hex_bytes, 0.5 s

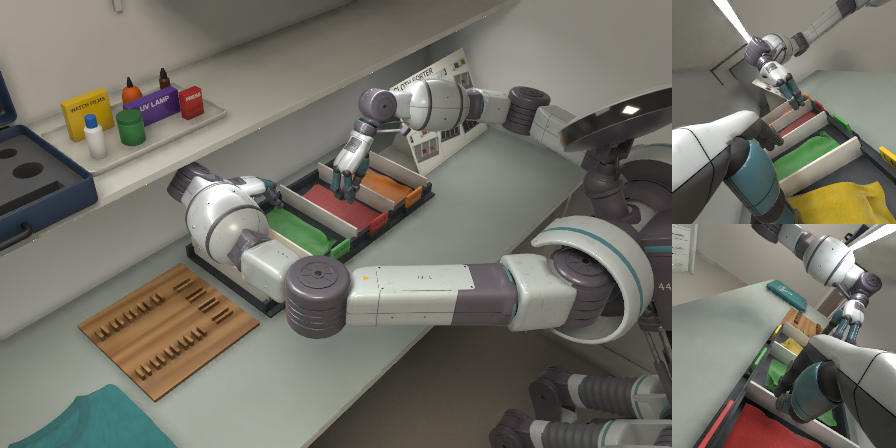R 60 999 1358, -2 100 -3, -66 -4 -75, 0, tips 21 51 153, 31 65 155, 6 66 154. L -175 990 1235, 16 97 19, -64 25 -73, 119, tips 21 14 152, 30 -128 154, 6 -130 155. Base. Camera 1131, 1 63 78, 100 -2 0

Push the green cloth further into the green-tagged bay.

79589B83D8B77F97FDFFF800800800805810804800800800C6299278180D805815000800800800800800800800800800800800800
